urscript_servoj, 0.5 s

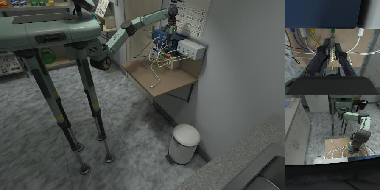R joints -32 114 79 62 -105 -108 -35, 826 -17 1059, 5 1 -100, 1 -100 -1, 13. Torso joints 603. Base. Camera -9 -960 1495, 41 66 -63, 86 -51 2
servoj([-0.5671, 1.9886, 1.3869, 1.0864, -1.8390, -1.8771, -0.6145])
rq_move(228)
set_torso([0.603])
set_base([0.000, 0.000, 0.0000])

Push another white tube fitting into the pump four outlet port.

servoj([-0.5394, 1.9856, 1.3975, 1.0394, -1.8263, -1.8809, -0.6007])
rq_move(255)
set_base([0.000, 0.000, -0.0001])
